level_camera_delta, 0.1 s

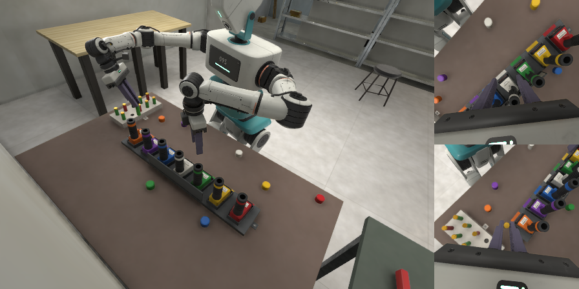R -320 584 827, 42 91 -3, -9 0 -100, 16. L -22 582 579, 9 100 3, 32 0 -95, 57. Base. Camera 747, 7 70 71, 100 -9 0

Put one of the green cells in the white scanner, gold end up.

R532475460500514500484 L534518518503489494500 B500500500
